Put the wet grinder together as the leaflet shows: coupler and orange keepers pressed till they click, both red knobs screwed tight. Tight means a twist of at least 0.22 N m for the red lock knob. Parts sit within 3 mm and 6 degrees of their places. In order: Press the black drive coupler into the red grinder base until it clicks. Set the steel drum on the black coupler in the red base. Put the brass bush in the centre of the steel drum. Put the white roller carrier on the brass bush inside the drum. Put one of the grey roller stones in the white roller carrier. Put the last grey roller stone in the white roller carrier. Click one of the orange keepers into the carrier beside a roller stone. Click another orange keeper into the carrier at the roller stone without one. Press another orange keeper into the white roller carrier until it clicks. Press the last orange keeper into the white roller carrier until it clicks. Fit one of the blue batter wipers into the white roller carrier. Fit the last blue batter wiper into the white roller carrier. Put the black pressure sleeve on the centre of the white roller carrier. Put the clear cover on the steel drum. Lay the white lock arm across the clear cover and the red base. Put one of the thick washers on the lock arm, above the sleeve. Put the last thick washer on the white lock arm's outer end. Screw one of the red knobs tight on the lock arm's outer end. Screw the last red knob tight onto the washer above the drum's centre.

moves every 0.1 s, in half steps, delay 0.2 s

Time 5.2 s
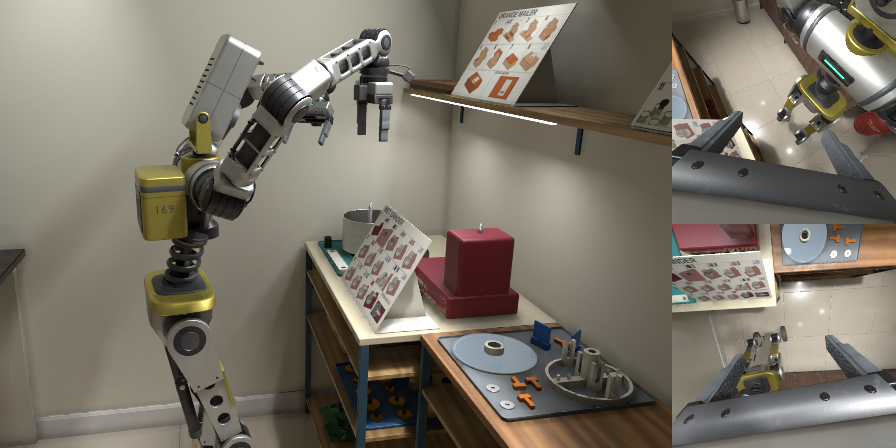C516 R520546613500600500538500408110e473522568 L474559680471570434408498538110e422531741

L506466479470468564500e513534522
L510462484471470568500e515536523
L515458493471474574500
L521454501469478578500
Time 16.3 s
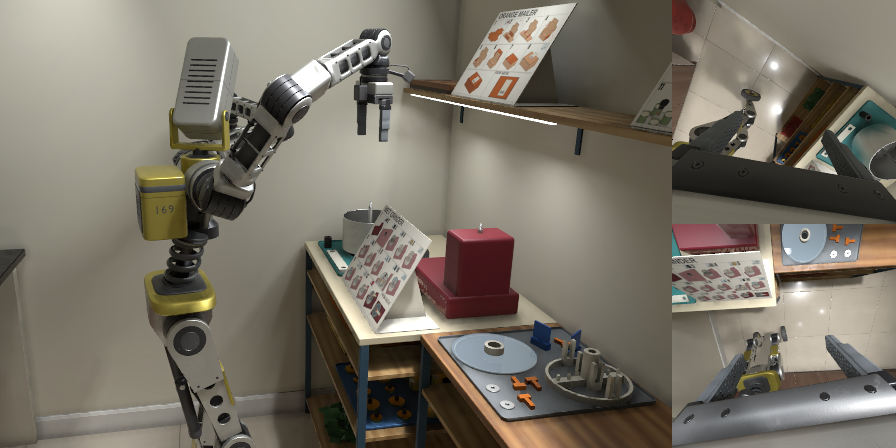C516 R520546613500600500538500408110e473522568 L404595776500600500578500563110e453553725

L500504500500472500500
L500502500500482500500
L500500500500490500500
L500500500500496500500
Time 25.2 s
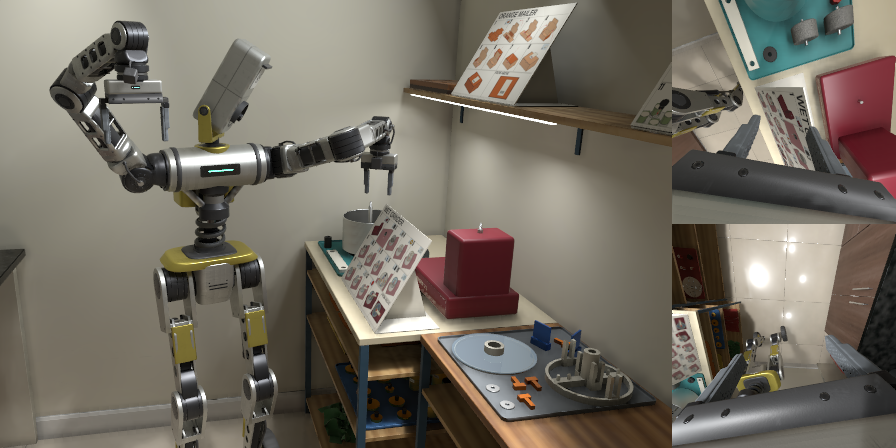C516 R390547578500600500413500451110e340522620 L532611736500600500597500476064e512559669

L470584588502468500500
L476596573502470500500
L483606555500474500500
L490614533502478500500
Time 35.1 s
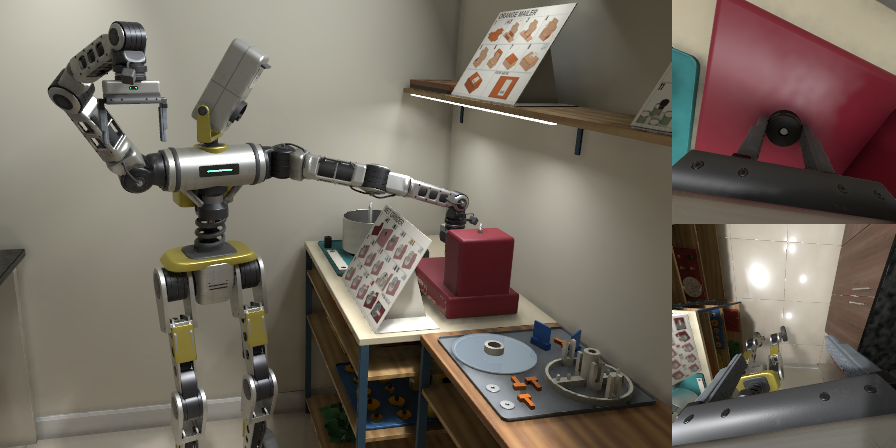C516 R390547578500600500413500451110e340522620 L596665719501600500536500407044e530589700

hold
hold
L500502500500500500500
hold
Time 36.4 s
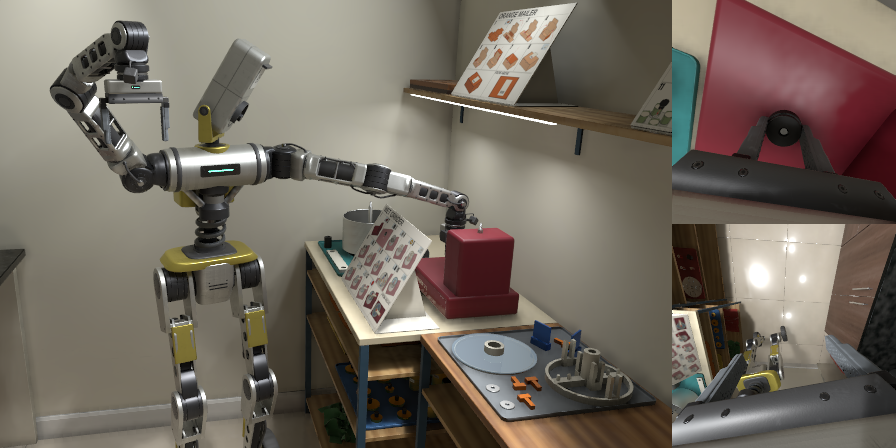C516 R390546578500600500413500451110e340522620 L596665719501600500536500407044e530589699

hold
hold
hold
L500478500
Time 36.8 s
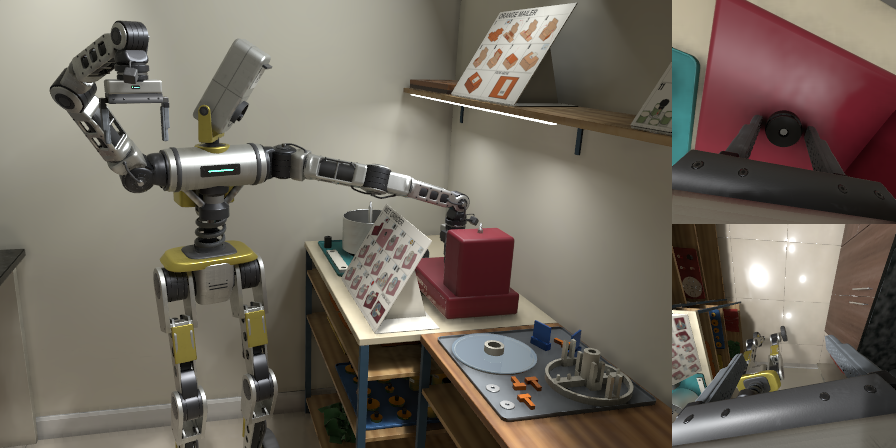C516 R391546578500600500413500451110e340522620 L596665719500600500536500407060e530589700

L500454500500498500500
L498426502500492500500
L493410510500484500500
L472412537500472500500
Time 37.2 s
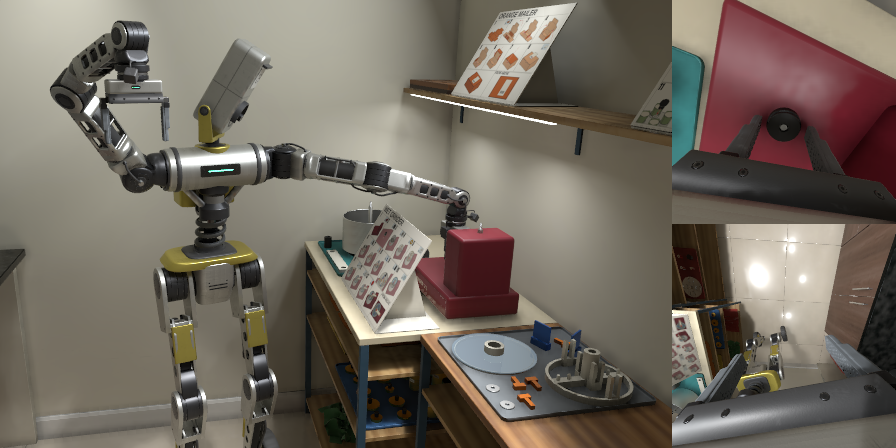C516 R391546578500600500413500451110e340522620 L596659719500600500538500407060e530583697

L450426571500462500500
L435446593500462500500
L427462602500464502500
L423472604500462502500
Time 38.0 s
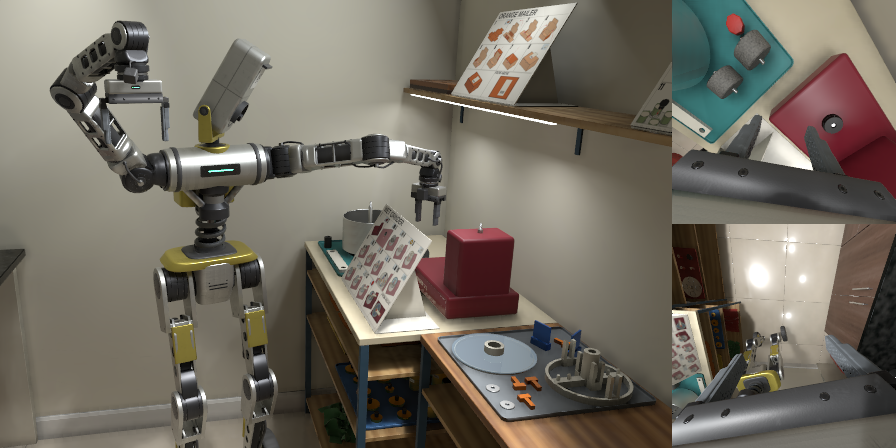C516 R390547578500600500413500451110e340522620 L573635751500600500578500437060e528565698

L423484604500462500500
L423488604500462500500
L425490606500464502500
L425492606500466502500
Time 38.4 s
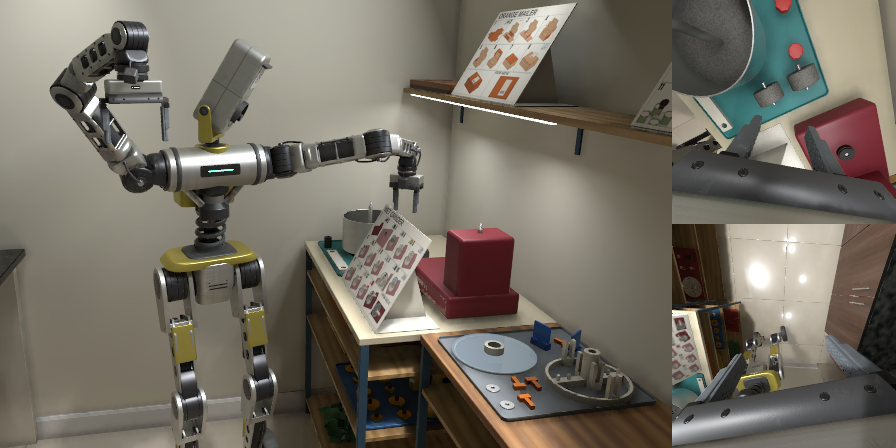C516 R390546578500600500413500451110e340522620 L557631774500600500592500462060e530563710

L427492602500466500500
L434494589500470500500
L444496577502474500500
L457496558502480500500
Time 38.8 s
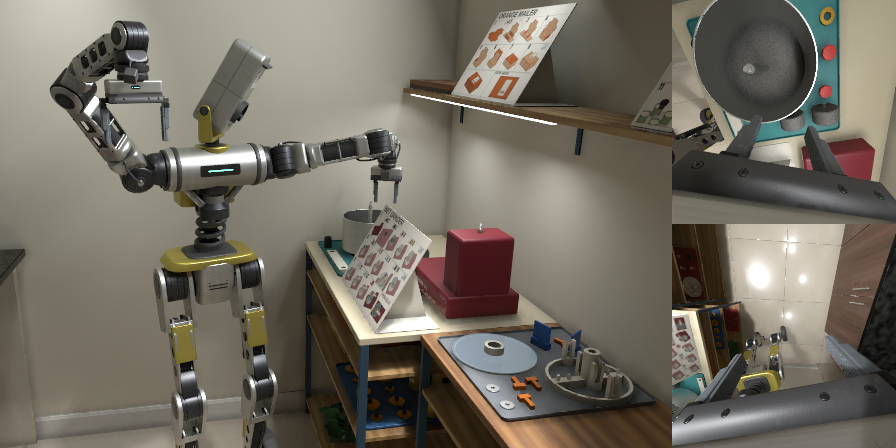C516 R390546578500600500413500451110e340522620 L541629796500600499599500487060e530566727

L470496542500486500500
L481498527500490500500
L489500517
L494500506502496500500
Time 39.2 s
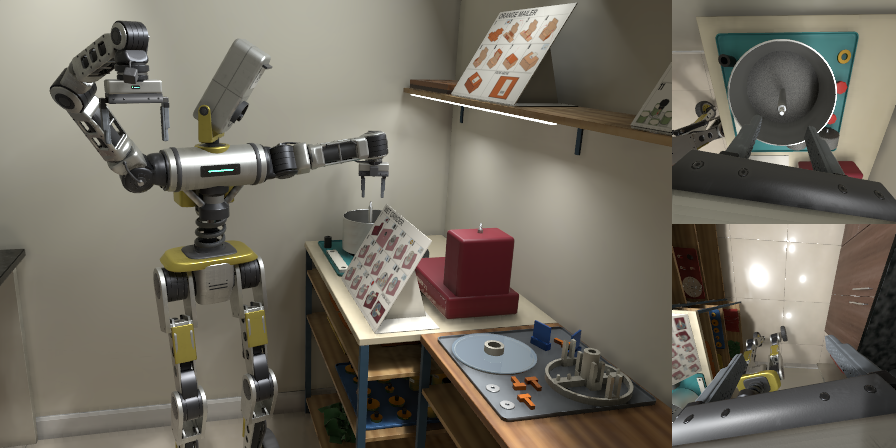C516 R390547578500600500413500451110e340522620 L533628807500600500600500500060e528569736

L498500502
L500500500500500500500
hold
hold
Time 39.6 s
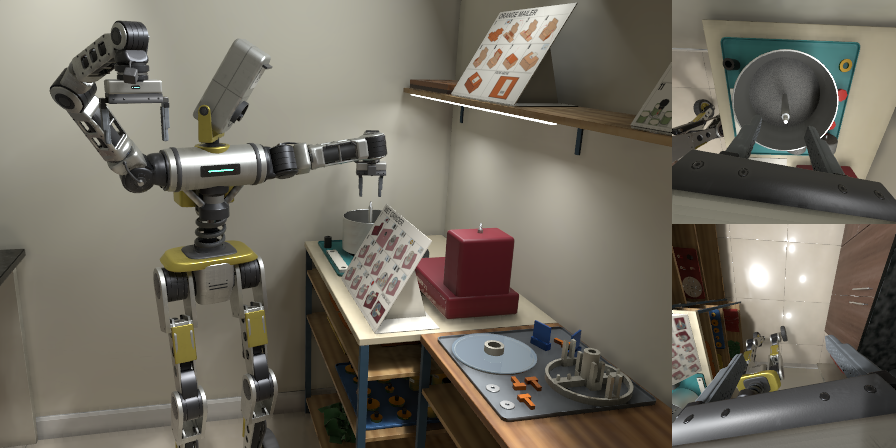C516 R390547578500600500413500451110e340522620 L532628808500600500600500503060e528570736

L502518500500500500472
L504534502
L504544502
L502546502
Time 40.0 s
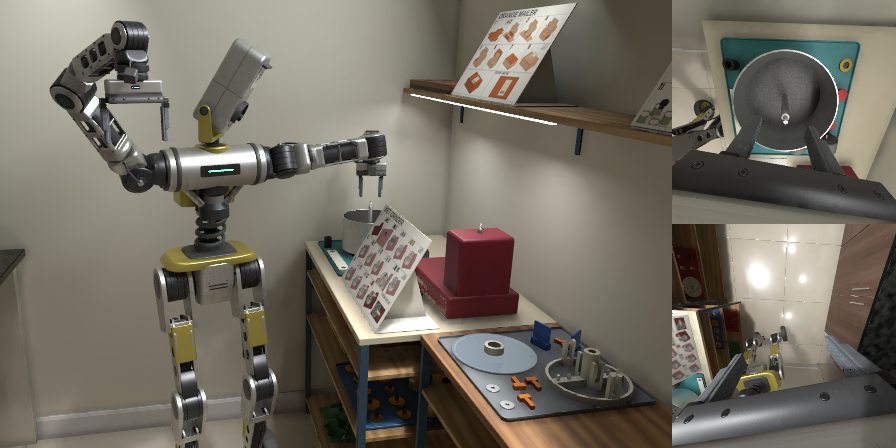C516 R390547578500600500413500451110e340522620 L532631808500600500600500502042e528570737

L500546500
L500546500
L500546500
L500544500
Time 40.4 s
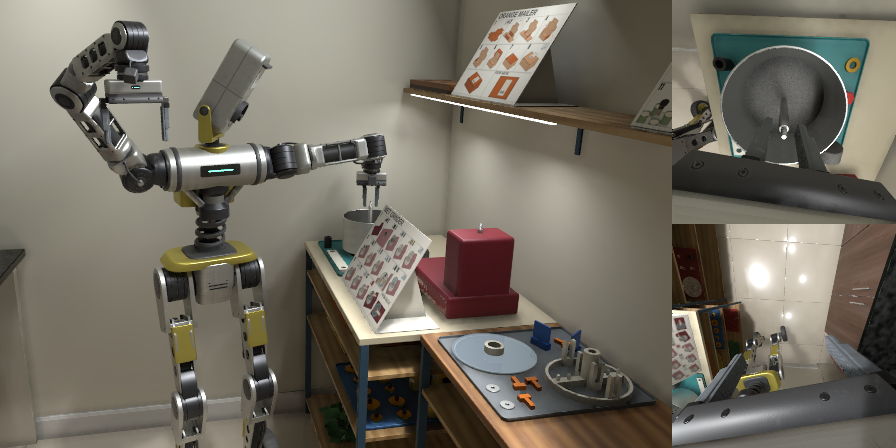C516 R390546578500600500413500451110e340522620 L532640809500600500600500502032e528571738

L500540500
L500536498
L500528498
L500516500
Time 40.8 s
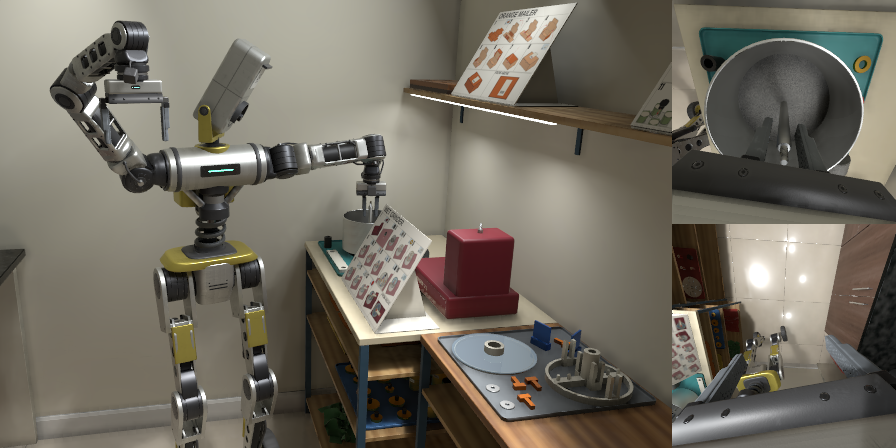C516 R390546578500600500413500451110e340522620 L532650809500600500600500502032e527572740

L500508500
hold
hold
hold
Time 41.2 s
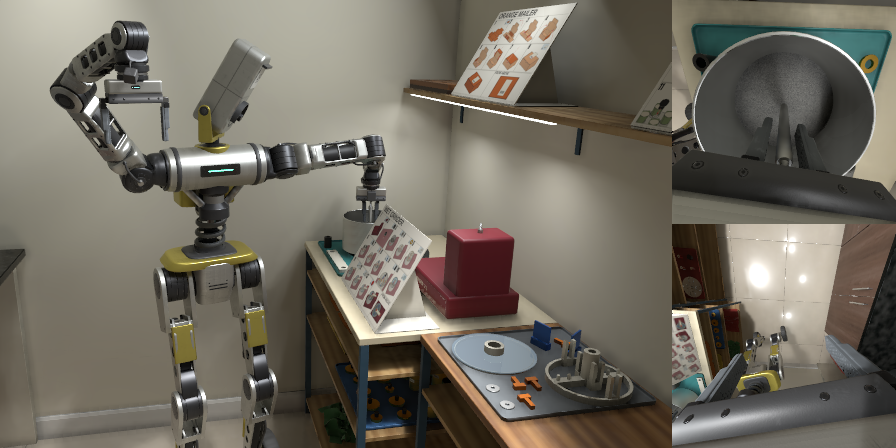C516 R390547578500600500413500451110e340522620 L532653809500600500600500502032e527573741

L500498500500500500468
hold
hold
hold
hold
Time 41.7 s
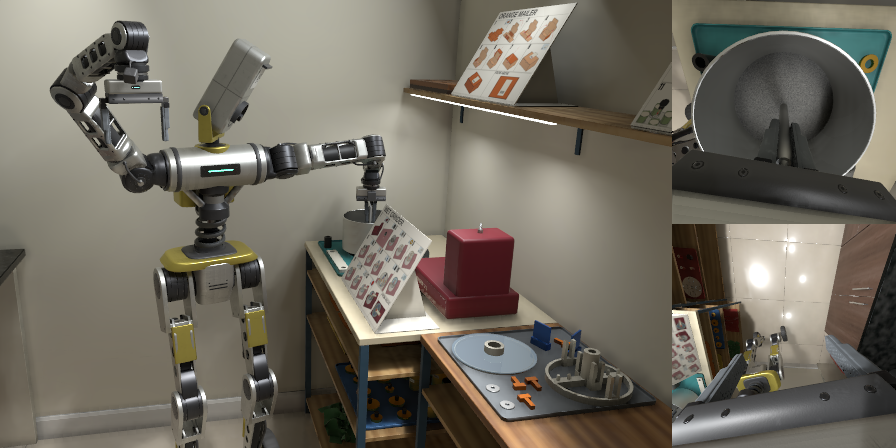C516 R391546578500600500413500451110e340522620 L532653809500600500600500502015e527573741

hold
L500498500
L500494500
L500490500
L498488500
L498486502
L498484502
L500480500
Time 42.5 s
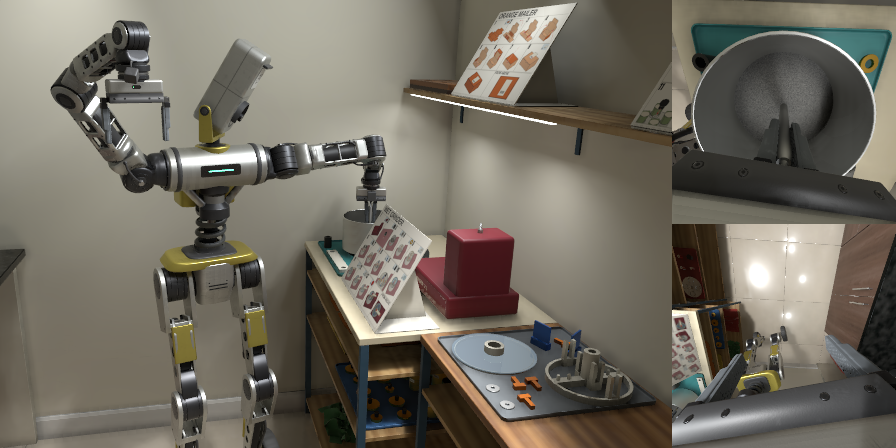C516 R391546578500600500413500451110e340522620 L532653809500600500600500502015e527573741

L500476500
L500470500
L498466500
L498448498
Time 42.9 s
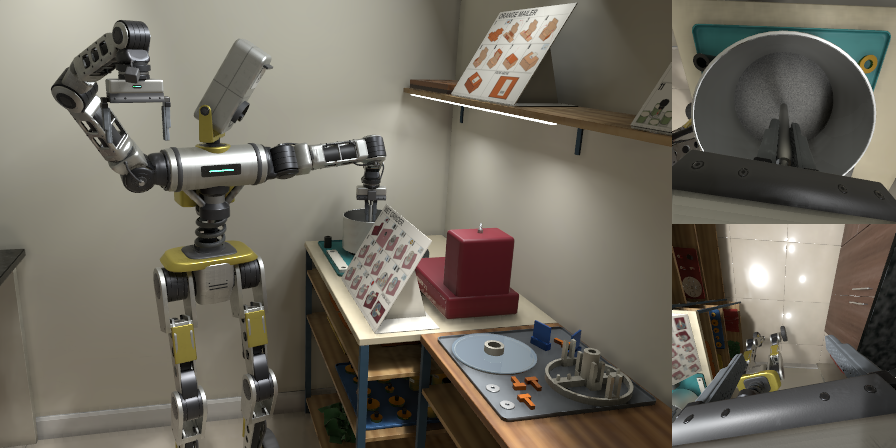C516 R391546578500600500413500451110e340522620 L533651809500600500600500502015e527573741

L498442498500502500500
L498442498502504500500
L498448498502506500500
L498446500502506500500
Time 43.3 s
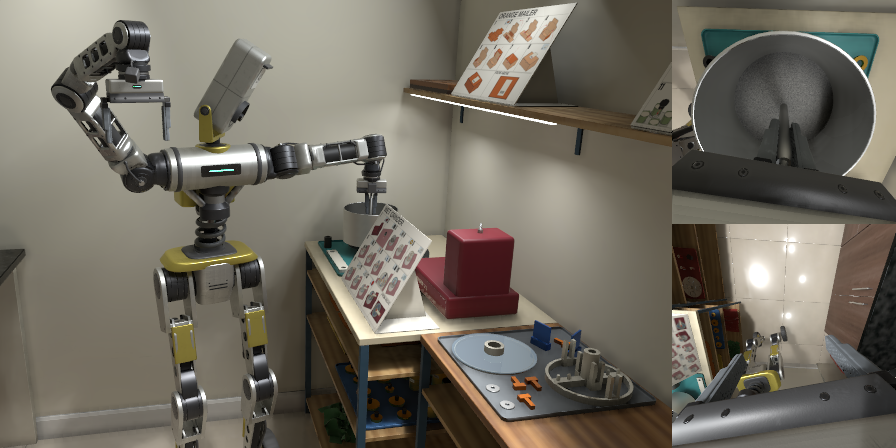C516 R391546578500600500413500451110e340522620 L533643809500600499600500501015e528571739

L498446500500506500500
L500448498500508500500
L504454494502508500500
L507458490502508500500
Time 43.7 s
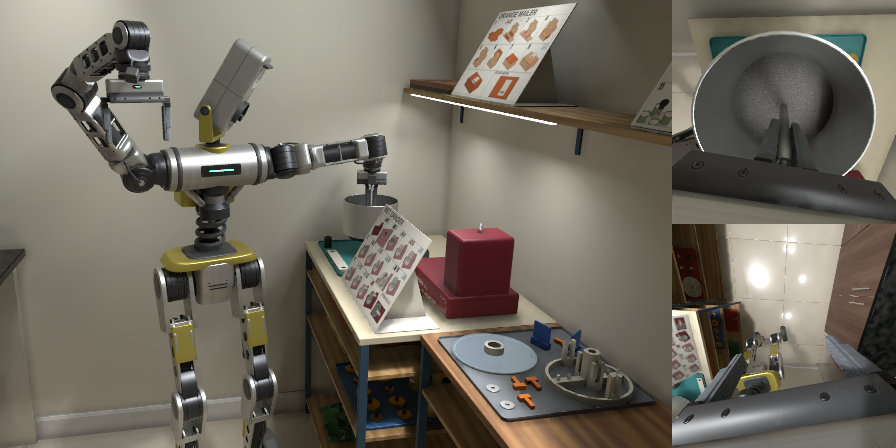C516 R391546578500600500413500451110e340522620 L533635809500600499600500496015e528570737

L511462485500510500500
L515464481500512500500
L521466479502512500500
L527466473500512500500
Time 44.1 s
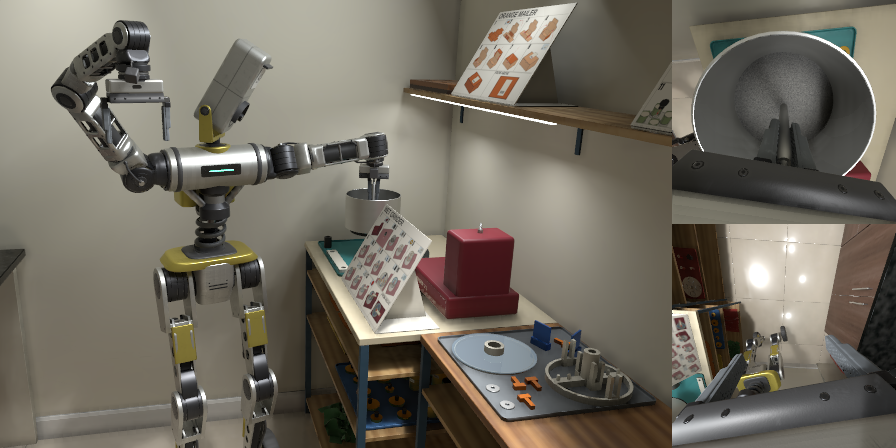C516 R391546578500600500413500451110e340522620 L536630806500600499599500488015e529569734

L530468466500514500500
L534470462500514498500
L540472458500514498500
L546474454500516500500
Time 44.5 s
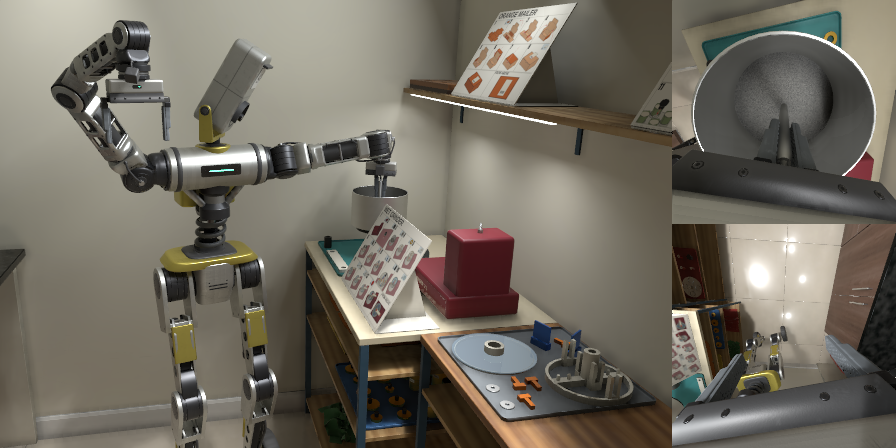C516 R391546578500600500413500451110e340522620 L542626800500600500598500479015e530566729

L549476449500518500500
L553474447500520498500
L555474443500522498500
L557474437500524498500
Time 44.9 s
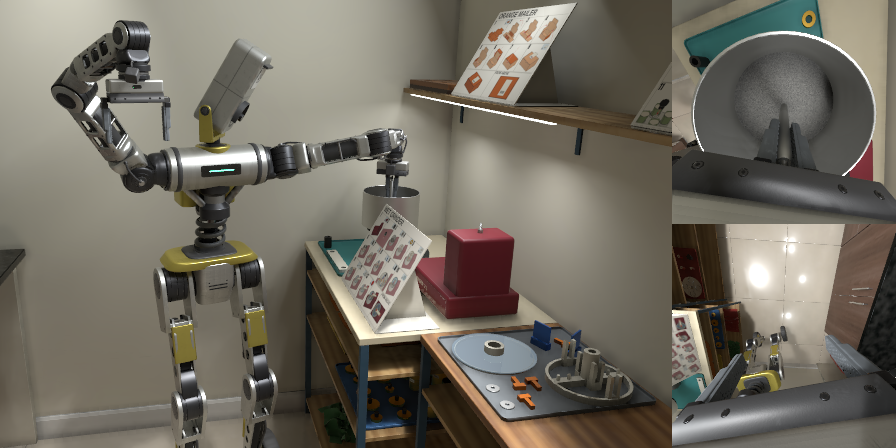C516 R391546578500600500413500451110e340522620 L553624790499600500594501466015e530564721

L557476435500524498500
L557476433500524498500
L553476431500524500500
L548478427498524500500
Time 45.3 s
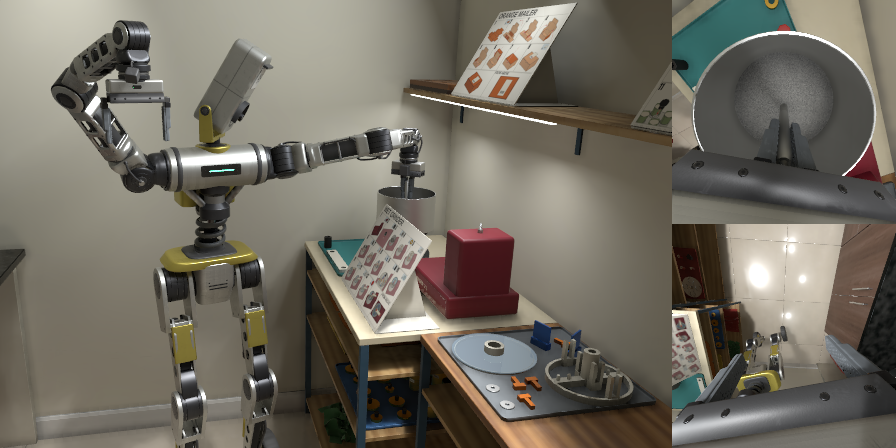C516 R391546578500600500413500451110e340522620 L566622776500600500587500450015e530563713

L546478426498524498500
L544480424500524498500
L542482424500524500500
L538484424500524500500
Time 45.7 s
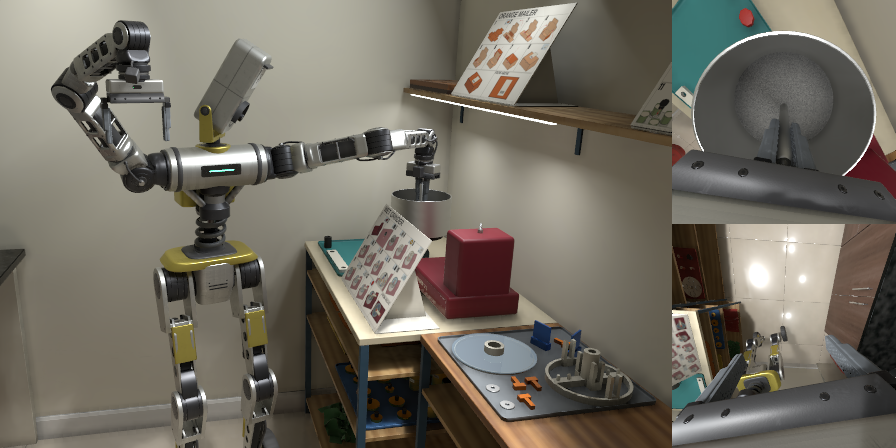C516 R391546578500600500413500451110e340522620 L577621761500600500576500435015e529562706

L536484422498524498500
L532486424500524498500
L530486428500522500500
L527486435500518500500
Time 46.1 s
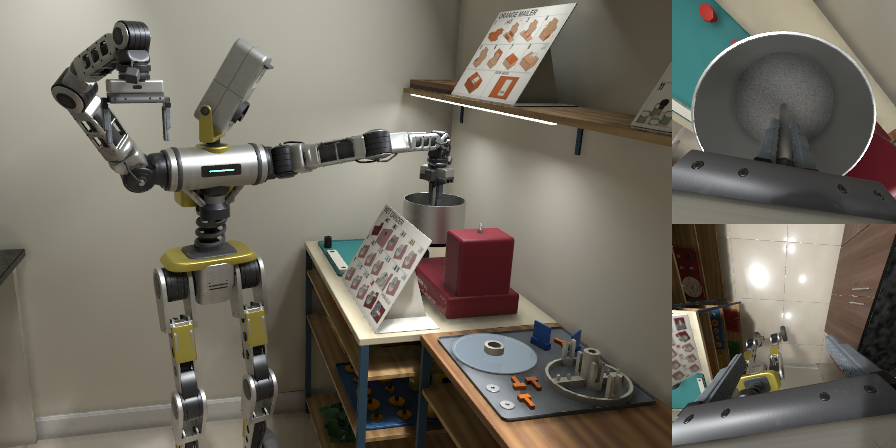C516 R391546578500600500413500451110e340522620 L585621745500600500563500423015e528563700

L523486439500516498500
L519486443500514498500
L519486447498512500500
L516490455498510500500
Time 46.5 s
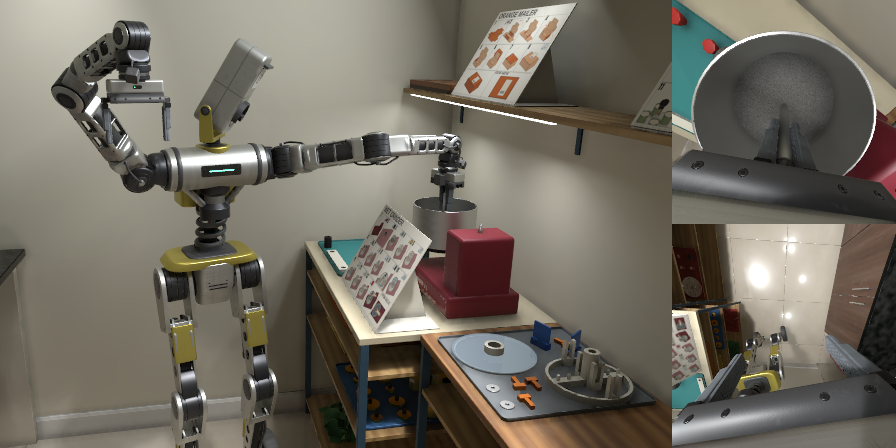C516 R391546578500600500413500451110e340522620 L591621732500600500553500415015e528564696

L514492463500510500500
L510492467500510500500
L509492472500510498500
L503492480500510498500
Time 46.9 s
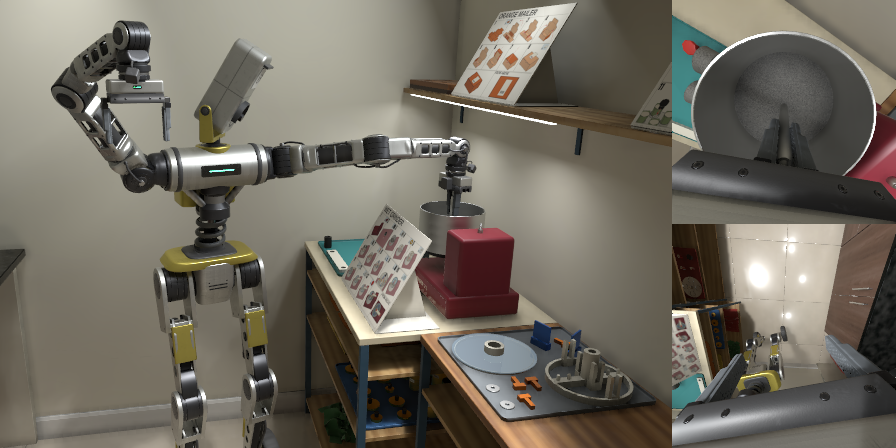C516 R391546578500600500413500451110e340522620 L595623723499600500546500411015e528567696

L501492486500508500500
L499492490500506500500
L500492494500506500500
L498494496500506500500
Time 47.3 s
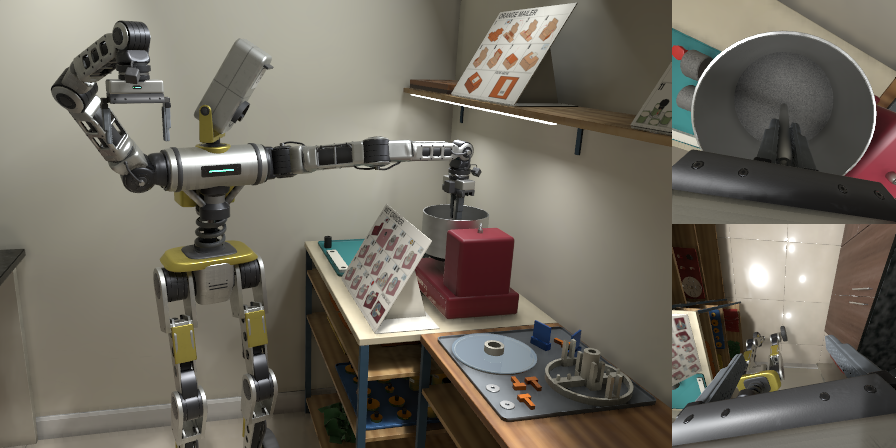C516 R391546578500600500413500451110e340522620 L597625720500600500541500409015e528568696

L496498496500504500500
L496498498500502500500
L496492498
L496488500
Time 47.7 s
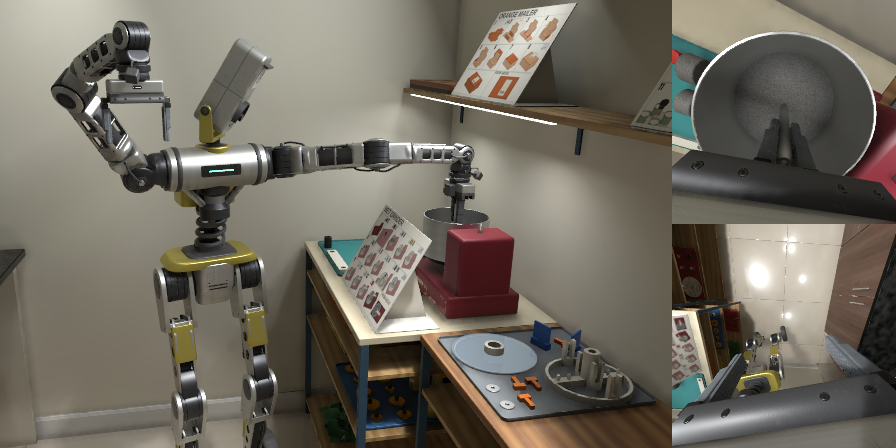C516 R391546578500600500413500451110e340522620 L597628719500600500538500407015e528569695

hold
hold
hold
hold
hold
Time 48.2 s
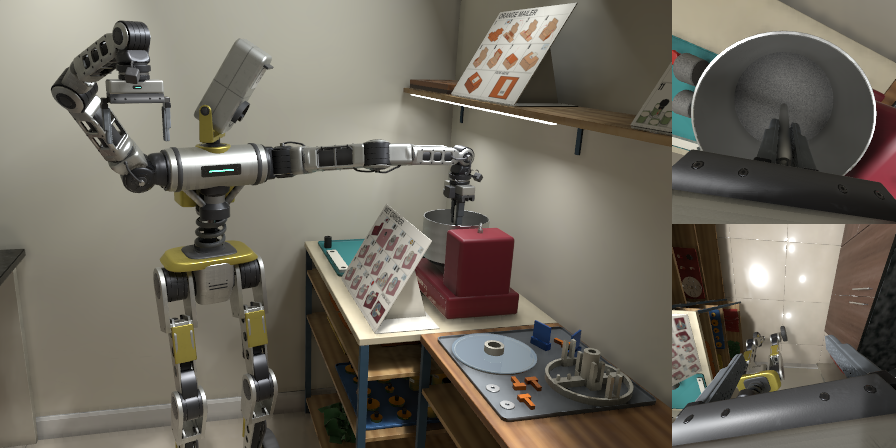C516 R391546578500600500413500451110e340522620 L597628719499600500538500407015e528570696

L496482498
L494480498
L492478498
hold
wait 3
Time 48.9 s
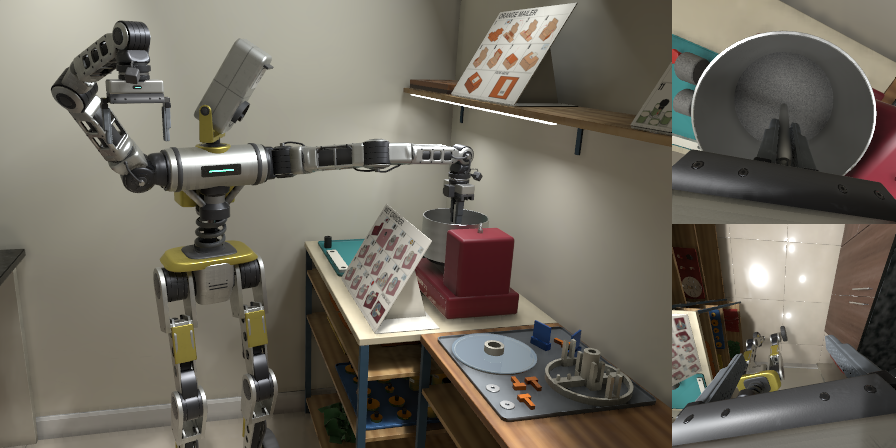C516 R391546578500600500413500451110e340522620 L596627719499600500538500407015e528569695

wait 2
L496486498
L496490498
L498496498
L498498498
L496500500
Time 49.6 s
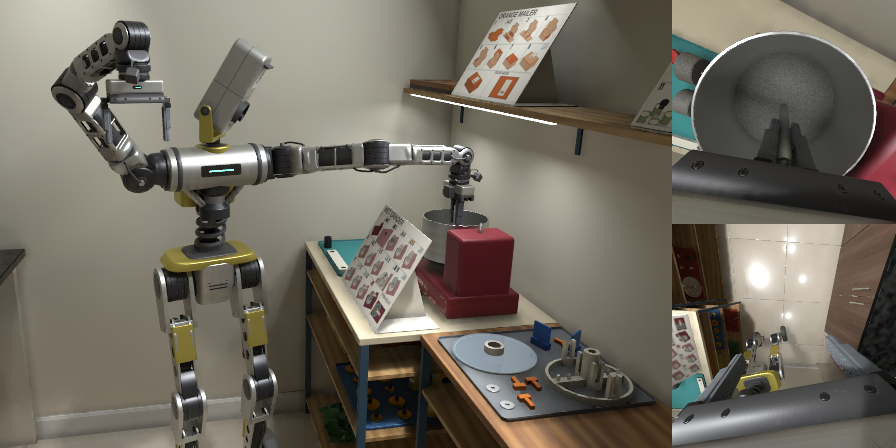C516 R391546578500600500413500451110e340522620 L597629719499600500538500407015e528570695

L496502500
L496504500
L496504498
L496504500
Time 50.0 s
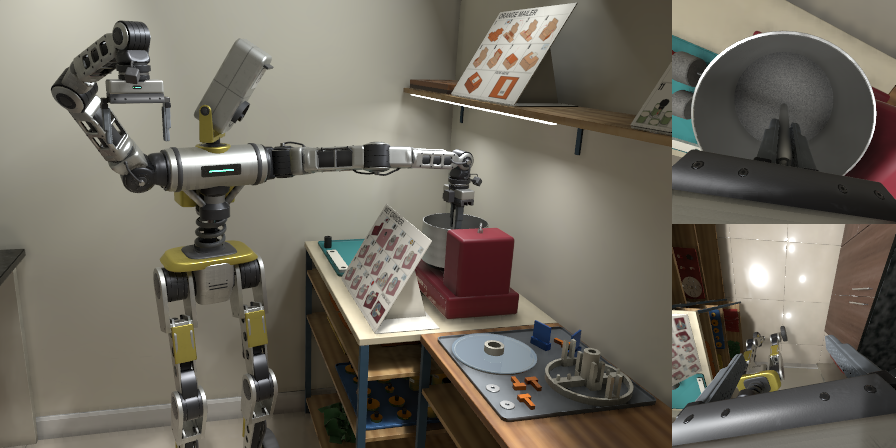C516 R391546578500600500413500451110e340522620 L597633719499600500538500407015e528572695

L496500500
L498496500
L496498500
L496500500
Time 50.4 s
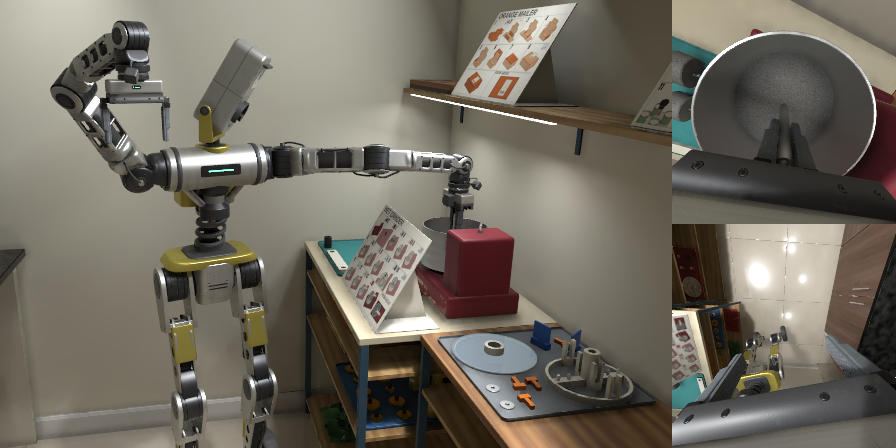C516 R391546578500600500413500451110e340522620 L597635719500600500538500407015e529573695

hold
hold
L498486500
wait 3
L496484500
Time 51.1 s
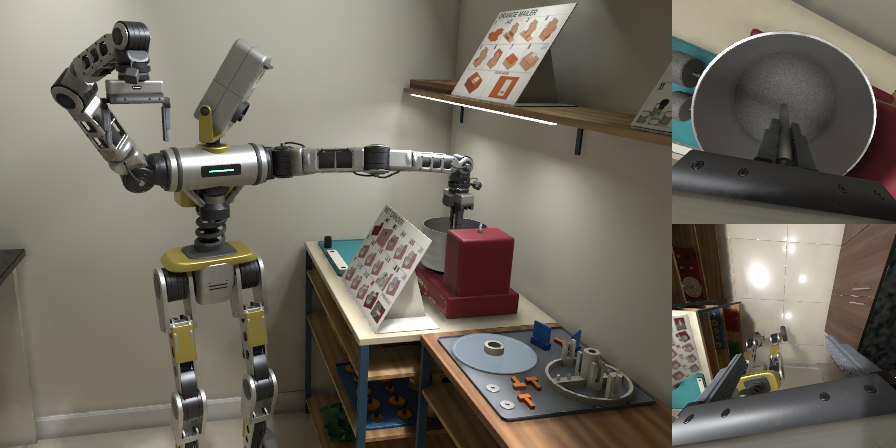C516 R391547578500600500413500451110e340522620 L597635719500600500538500407015e529573695

hold
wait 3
L498500500500500500519
L496508500
L496512500
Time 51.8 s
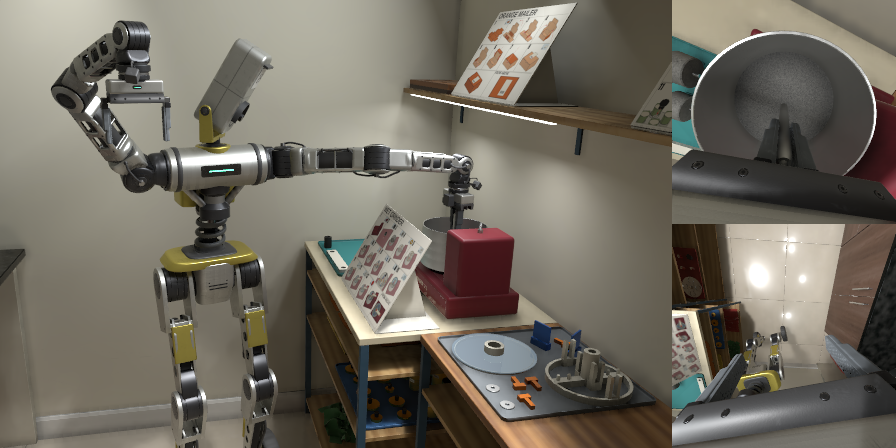C516 R391546578500600500413500451110e340522620 L597635719500600500538500407016e529573695

hold
hold
hold
hold
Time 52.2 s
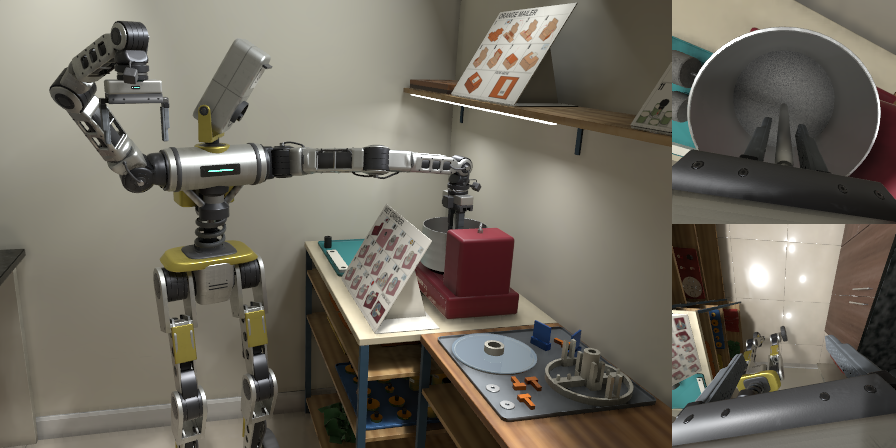C516 R391547578500600500413500451110e340522620 L596636719500600500538500407034e529574695

hold
L502502500
L502504502
L502506502
hold
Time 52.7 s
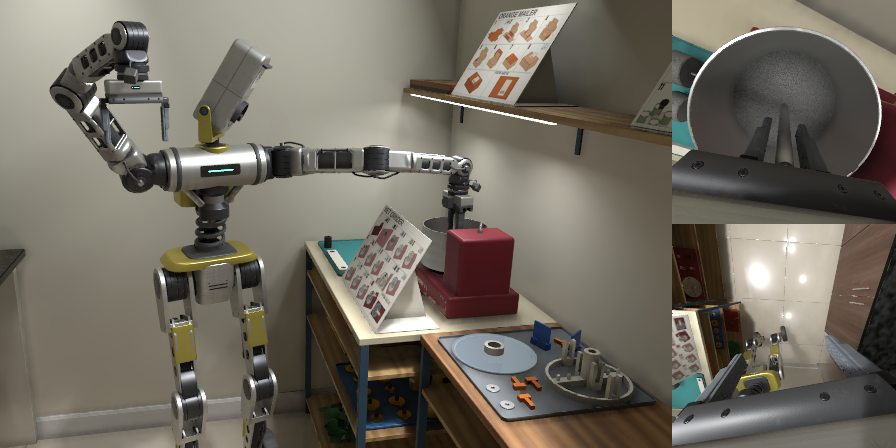C516 R390547578500600500413500451110e340522620 L596636719500600500538500407034e529574695

hold
L502486500
L502466500
L502440500
